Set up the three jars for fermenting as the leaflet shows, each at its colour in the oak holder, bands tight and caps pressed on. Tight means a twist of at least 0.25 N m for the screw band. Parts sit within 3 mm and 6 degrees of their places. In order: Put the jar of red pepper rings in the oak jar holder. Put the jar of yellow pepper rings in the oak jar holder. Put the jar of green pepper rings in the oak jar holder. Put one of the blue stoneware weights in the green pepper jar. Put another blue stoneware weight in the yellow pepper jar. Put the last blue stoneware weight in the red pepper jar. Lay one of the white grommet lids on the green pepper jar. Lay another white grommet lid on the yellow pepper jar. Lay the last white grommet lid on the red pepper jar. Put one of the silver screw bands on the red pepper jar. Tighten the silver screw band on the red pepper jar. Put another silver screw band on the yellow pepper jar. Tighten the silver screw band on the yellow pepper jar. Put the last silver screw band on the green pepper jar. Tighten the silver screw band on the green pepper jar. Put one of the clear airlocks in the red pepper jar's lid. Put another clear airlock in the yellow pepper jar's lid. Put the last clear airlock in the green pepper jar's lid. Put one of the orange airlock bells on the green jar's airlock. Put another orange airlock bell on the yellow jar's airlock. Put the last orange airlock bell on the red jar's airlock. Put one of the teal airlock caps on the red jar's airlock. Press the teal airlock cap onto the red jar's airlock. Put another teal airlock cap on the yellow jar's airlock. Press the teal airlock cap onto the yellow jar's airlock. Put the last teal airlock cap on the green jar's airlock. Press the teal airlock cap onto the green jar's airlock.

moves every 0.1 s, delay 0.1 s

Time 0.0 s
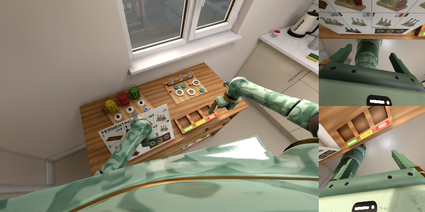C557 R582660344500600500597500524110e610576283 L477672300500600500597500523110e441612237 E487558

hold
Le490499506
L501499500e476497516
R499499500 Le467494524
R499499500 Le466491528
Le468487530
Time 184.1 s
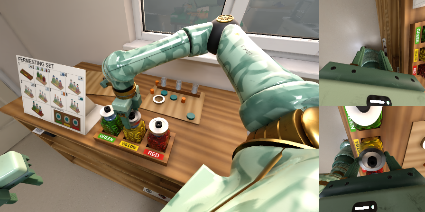C545 R468595329500600500533500595070e537526346 L414590269487598512571501571040e377514209 E460545

R501499501500556500500
R501499500501551500500
R501499500501539499500
R501499500500528499500
R501499501500522500500
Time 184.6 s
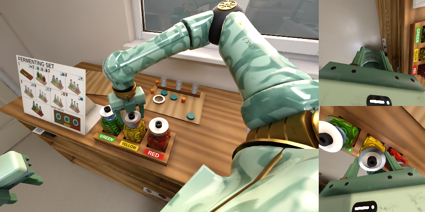C545 R468596329500600500594500535070e536519344 L414590269487598512571501571040e377514209 E460545

R501499500500521500500
R501499500501521499500
R501499500501521499500
R501499501500521500500
R501499501500521500500
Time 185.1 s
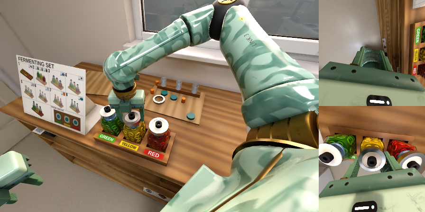C545 R468596329500600500600500496070e535516343 L414590269487598512571501571040e377514209 E460545

R501499500501521499500
R500499500501518499500
hold
R501499501500502500500
hold
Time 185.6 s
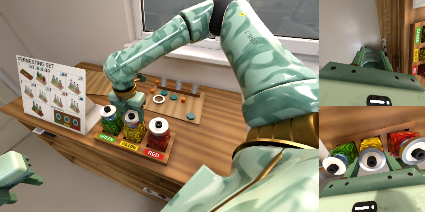C545 R468596329500600500595500469070e534513342 L414590269487598512571501571040e377514209 E460545

hold
hold
R500499500501500500514
hold
hold
hold
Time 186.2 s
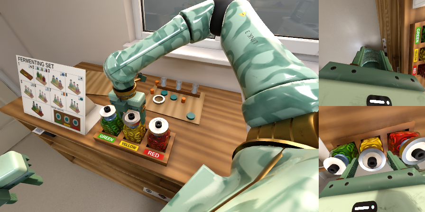C545 R468596329500600500595500468084e534513342 L414590269487598512571501571040e377514209 E460545

R501500499500491499500
R501500499500470500500
R500500500500452500500
R500499500500444500500
R500499500500443500500
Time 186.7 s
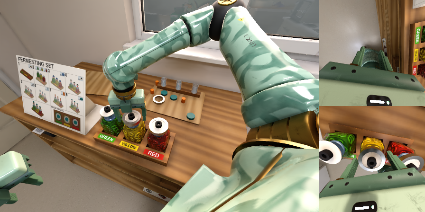C545 R468596329500600500598500518084e535516343 L414590269487598512571501571040e377514209 E460545

R501500499500443500500
R501500499499444500500
R500500499499444500500
R500500500500444500500
R500500500500443500500
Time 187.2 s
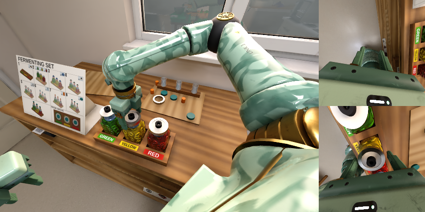C545 R468596329500600500534500594084e537525345 L414590269487598512571501571040e377514209 E460545

R500500499500443500500
R501500499500444500500
R501499500500444500500
R500499500500444500500
R500500499500443501500
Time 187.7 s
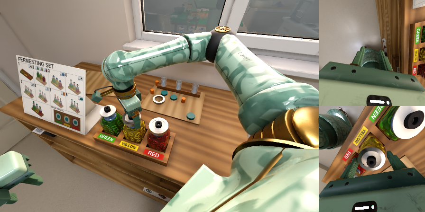C545 R468595329501600500435500576084e538532346 L414590269487598512571501571040e377514209 E460545

R501500499500443501500
R501500500500444500500
R500500500500444500500
R500500499500444500500
R501500499500443500500
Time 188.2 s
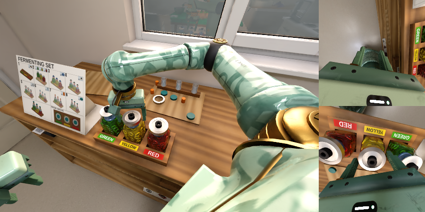C545 R468596329500600500402500482084e538540347 L414590269487598512571501571040e377514209 E460545

R501499500500452500500
R500499500500474500500
R500500500500492500500
hold
hold
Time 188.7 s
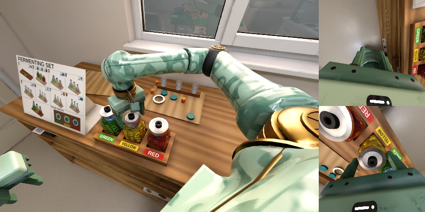C545 R468596329500600500426500433084e538545346 L414590269487598512571501571040e377514209 E460545

R500499499500501500474
hold
hold
hold
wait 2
R501500500500507500500
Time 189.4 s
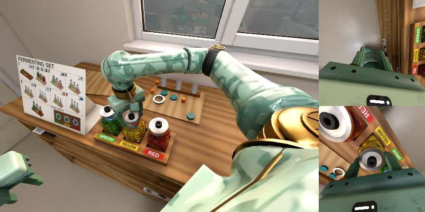C545 R468596328500600500425501434070e538545346 L414590269487598512571501571040e377514209 E460545

R501500500500525500500
R501500500500540500500
R501500500500546500500
R501500500500547500500
R501500500500547500500
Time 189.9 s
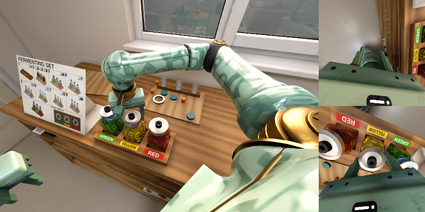C545 R468596328500600500401500486070e538541347 L414590269487598512571501571040e377514209 E460545

R500500500501547500500
R500500501501547500500
R501500501501547500500
R501500501500547500500
R501500501500547500500
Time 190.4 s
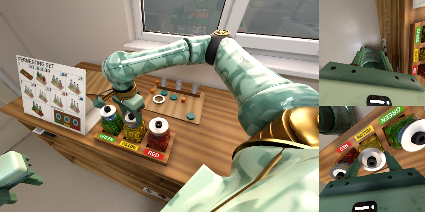C545 R468596329500600500426500567070e538535347 L414590269487598512571501571040e377514209 E460545

R501500500501548500500
R500500500501547499500
R500500501500547499500
R501500501500547500500
R501500501501547500500
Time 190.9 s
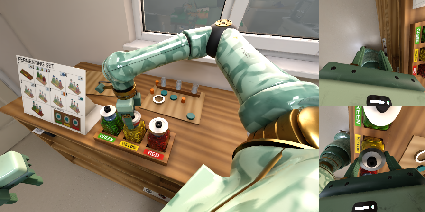C545 R468596329500600499504501600070e537529346 L414590269487598512571501571040e377514209 E460545

R501500500501548500500
R500500502501549500500
R500500500500486500500
hold
hold
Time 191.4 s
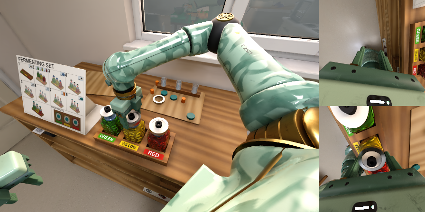C545 R468596328500600500533500594071e537525345 L414590269487598512571501571040e377513209 E460545

hold
hold
R500499501500504500500
R500499501500507500500
R500499500500508500500
R500499500501506500500
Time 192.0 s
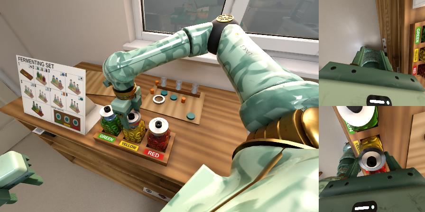C545 R468596328500600499536501593070e537526346 L414590269487598512571501571040e377514209 E460545

R500499500500504500500
R501499500500503500500
R501499500500503500500
R501499500500504500500
hold
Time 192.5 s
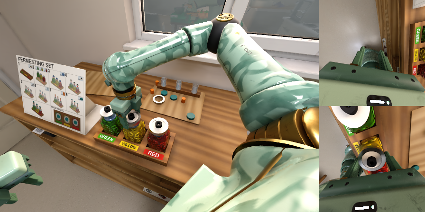C545 R468596328500600500542500591070e537525345 L414590269487598512571501571040e377513209 E460545

R500499500500502500500
R500499500500502500500
hold
R500499500500502500500
R500499500500503500500
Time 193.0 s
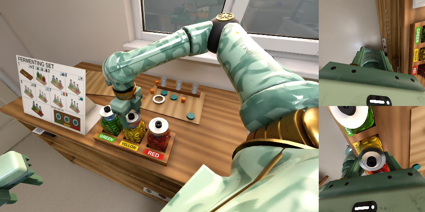C545 R468596328500600500544500590070e537525345 L414590269487598512571501571040e377513209 E460545

hold
hold
R500499501500502500500
hold
hold
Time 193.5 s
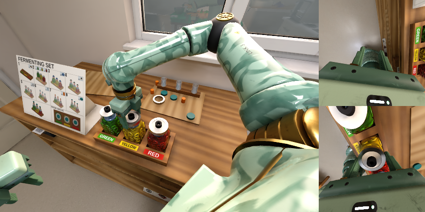C545 R468596328500600499546501589070e537525345 L414590269487598512571501571040e377514209 E460545

R500499500501503500500
hold
R500500500500499500500
hold
hold
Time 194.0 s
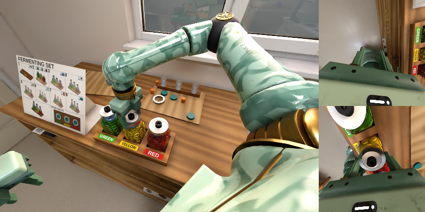C545 R468596328500600499547500588070e536525345 L414590269487598512571501571040e377514209 E460545

hold
hold
R500500500500499500518
hold
hold
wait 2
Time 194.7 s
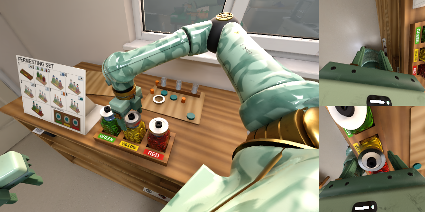C545 R468596328500600499546500589088e536525345 L414590269487598512571501571040e377514209 E460545

hold
R501496499
R501482499
R501469503
R505465514500497500500
R511471527500493500500
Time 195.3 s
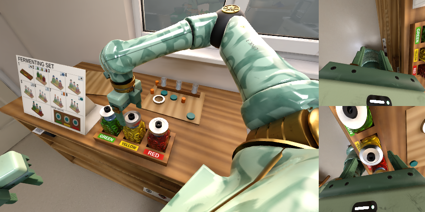C545 R468588329500600500546500589088e538521345 L414590269487598512571501571040e377514209 E460545

R516489539500490500500
R519507546500487500500
R520517548500486500500
R519520548500485500500
R519521548501485500500
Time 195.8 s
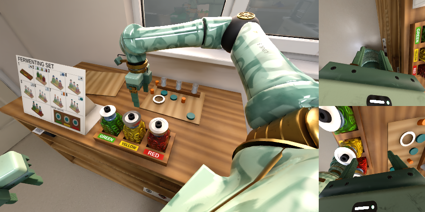C545 R477587352500600499526501597088e548525345 L414590269487598512571501571040e377514209 E460545

R519521548501485501500
R520521547501486501500
R519522547501486500500
R518525545501486500500
R516528542501486500500
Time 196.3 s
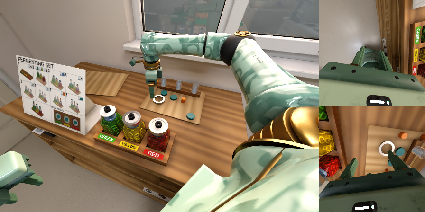C545 R487598377500600498499502600088e552535346 L414590269487598512571501571040e377514209 E460545

R513530533502488500500
R509530523502490501500
R505527513
R501521506501498500500
R499512502
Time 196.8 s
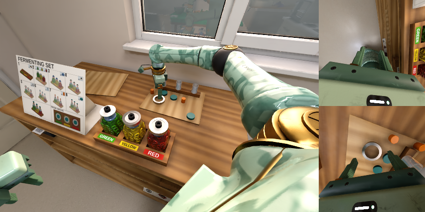C545 R493613390500600499482501598088e549545346 L414590269487598512571501571040e377514209 E460545

hold
hold
hold
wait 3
R502508498
R504516497
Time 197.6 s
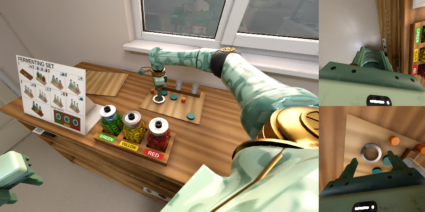C545 R493615391500600500482500598088e548546346 L414590269487598512571501571040e377514209 E460545

R504519497e501505499
R502517499
R500513499
R500510499
R500505500
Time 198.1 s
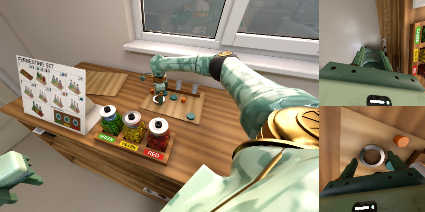C545 R494624390500600500482500598088e547549346 L414591269487598512571501571040e377514209 E460545

hold
hold
R500499499500501500470
hold
hold
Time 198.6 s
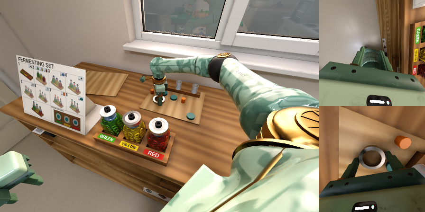C545 R494626390500600500482500598070e547550346 L414591269487598512571501571040e377514209 E460545

hold
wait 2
R497485497500494500500
R492470492500487500500
R484464484500474500500
R478467477500463500500
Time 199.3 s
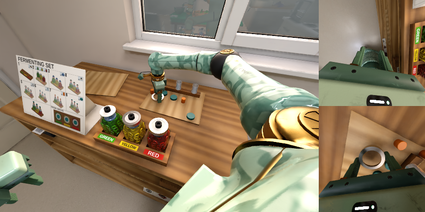C545 R491618388500600500469500595070e548548346 L414591269487598512571501571040e377514209 E460545

R473472472500457500500
R471475470499456500500e490490501
R470476470499457500500
R470477469499457500500
R470477469500457500500
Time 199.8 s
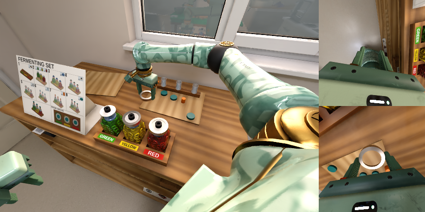C545 R476603373500600500411500545070e545542347 L414591269487598512571501571040e377514209 E460545

R470476470500456501500
R470476470499456500500
R470477470499457500500
R470477469500457500500
R471477469500457501500
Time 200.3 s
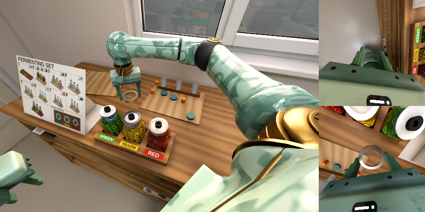C545 R460591357500600500406500466070e533540346 L414591269487598512571501571040e377514209 E460545

R471477470500456501500
R470479470500457500500
R471486470500461500500
R474496473500467500500
R484508483500481500500
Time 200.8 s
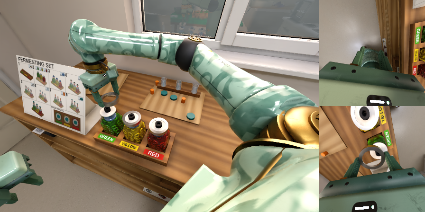C545 R445582341500600500457501410070e518538343 L414591269487598512571501571040e377514209 E460545

R493515493
R499512498
R501504499500500501500
hold
hold
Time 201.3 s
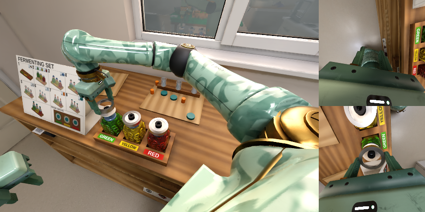C545 R442586338500600501467501406070e513542341 L414591269487598512571501571040e377514209 E460545

R500500500
hold
hold
hold
R502501500
R503504500
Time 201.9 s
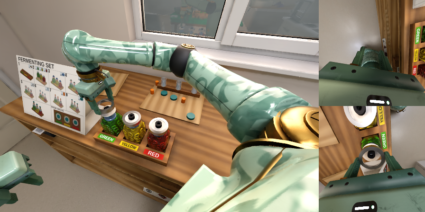C545 R442586338500600501467500406070e513542341 L414591269487598512571501571040e377514209 E460545

R502510500
R501515500e501507500
R500515500
R500512500500504500500
R500506500500523500500
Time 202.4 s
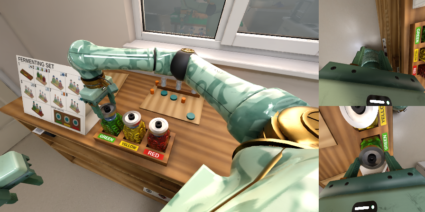C545 R442593338500600501467500406070e514545341 L414591269487598512571501571040e377514209 E460545

R501504500500543500500
R500504501499553500500
R500504501499556500500
R500504500500557500500
R500504501500557500500
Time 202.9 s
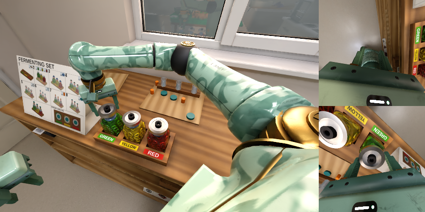C545 R442593338500600500408500460070e514541342 L414591269487598512571501571040e377514209 E460545

R500504501500556500500
R500504501500556500500
R500504501500556500500
R500504501500556500500e497483498
R500503501500556500500e498483498
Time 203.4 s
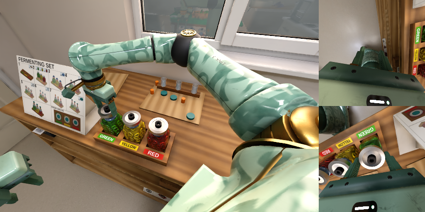C545 R442593338500600500419500558070e514533342 L414591269487598512571501571040e377514209 E460545

R500503502500557499500
R500503502500557499500
R500504502500556500500
R500504501501556500500
R500504502500556499500
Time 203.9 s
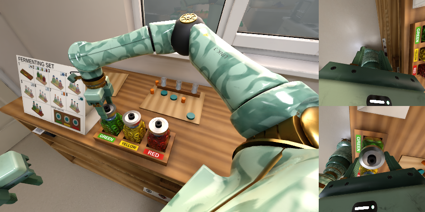C545 R442593338499600499508501600070e513525340 L414590269487598512571501571040e377513209 E460545

R500503502500556499500e495482493
R501504502500556500500
R501504502500557500500e498490496
R501503502500557499500e499496498
R501504502500556499500e497500499
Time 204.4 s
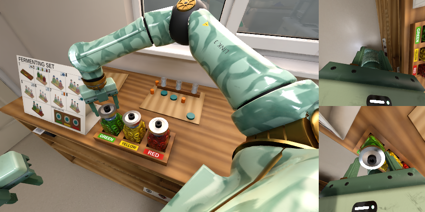C545 R442593338499600499589501545070e511517337 L414590269487598512571501571040e377514209 E460545

R501504501500556500500e499500500
R501504501501556500500e498497498
R501504501500556499500
R501503502500557500500
R501503502500553500500
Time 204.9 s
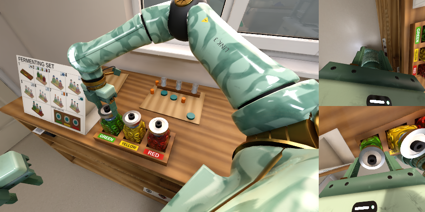C545 R442594338499600500585500447070e510514336 L414590269487598512571501571040e377513209 E460545

R501503502500533499500
R501503502501513499500
hold
hold
R500500500500500500500
hold
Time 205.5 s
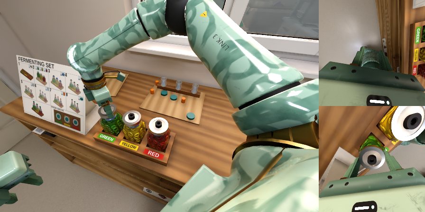C545 R442594338500600500557500418070e509510333 L414590269487598512571501571040e377513209 E460545

hold
hold
hold
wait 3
R500499500500500500514
hold
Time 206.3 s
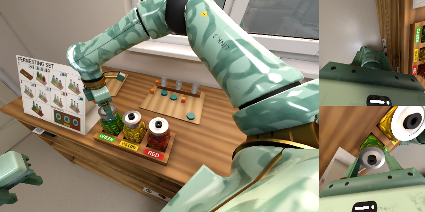C545 R442594338500600500557500418075e509510333 L414590269487598512571501571040e377513209 E460545

R500500499
R501501499500486500500
R501503501500464500500
R501503502500449500500
R501501501500445500500
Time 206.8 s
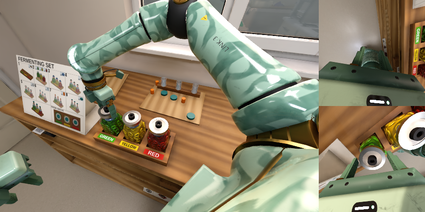C545 R442594338500600500582500442084e509512335 L414590269487598512571501571040e377513209 E460545

R501500500500444500500
R500500499500444500500
R500500499500444500500
R500500500500445500500
R500500500500445500500e503514504
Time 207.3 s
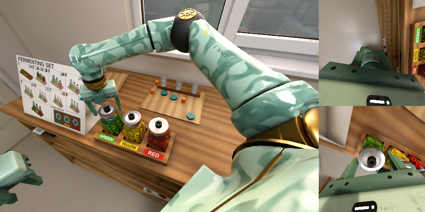C545 R442594338500600500591500541084e513522339 L414590269487598512571501571040e377513209 E460545

R500500499500444500500
R500500499500444500500
R500500499500445500500
R500499499500445500500
R500499499500444500500
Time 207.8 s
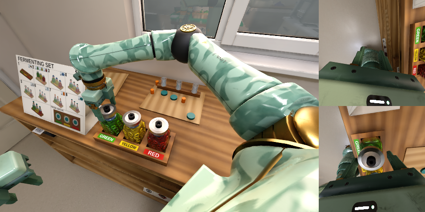C545 R442594338500600500512500599084e514530341 L414590269487598512571501571040e377513209 E460545

R501500499500444500500
R501500499500444500500
R501500500500445500500
R500500499500445500500
R500500499500444500500
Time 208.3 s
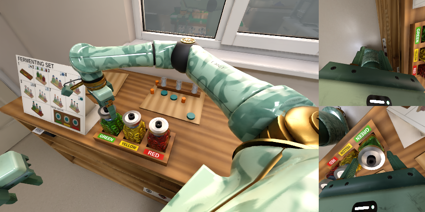C545 R442594338500600500421500561084e514538342 L414590269487598512571501571040e377513209 E460545

R500500499500444500500
R501500499500444500500
R501500499499444500500
R501500500499445501500
R501500500500445501500
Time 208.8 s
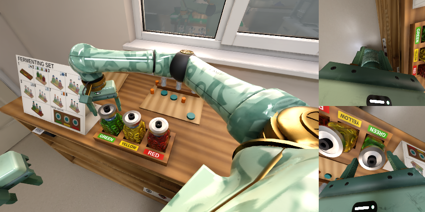C545 R442594338501600500407500463084e514546341 L414590269487598512571501571040e377513209 E460545

R501499500501459500500
R500499499500481500500
hold
R500500499500500500500
hold
hold
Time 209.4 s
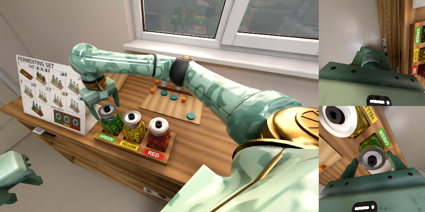C545 R442594338500600500434500425084e514550340 L414590269487598512571501571040e377513209 E460545

R500499500500500500474
hold
hold
hold
hold
hold
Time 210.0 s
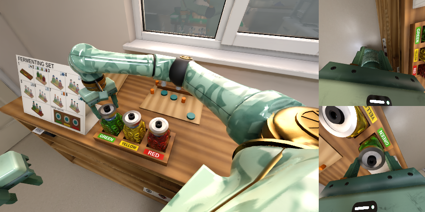C545 R442594338501600500434500425070e513550340 L414590269487598512571501571040e377513209 E460545

R501500500500505500500
R501500500500524500500
R501500500500543500500
R500500500500552500500
R500500500500553500500
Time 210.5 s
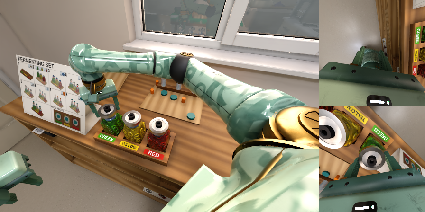C545 R442594338500600500409500459070e514548341 L414590269487598512571501571040e377513209 E460545

R500500500500553500500
R500500501501553500500
R500500501501554500500
R500500501500554500500
R500500501500553500500
